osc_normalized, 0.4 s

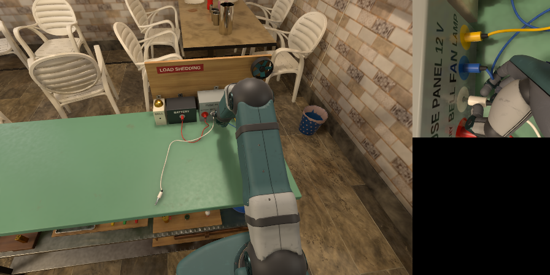R 756 -87 46, 83 35 -43, -15 -61 -78, 7, tips 18 31 106, 18 63 107, 6 43 71. Base. Head -15 49. Camera 15 151 769, 64 -17 -75, -26 -97 0

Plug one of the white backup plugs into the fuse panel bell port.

[-0.086, 0.010, 0.000, 0.000, 0.000, 0.000, 0.95, 0.001, 0.031, -0.001, 0.009, -0.029, 0.004, -0.001, -0.005, -0.006, -0.002, 0.000, 0.003, 0.000, 0.000]
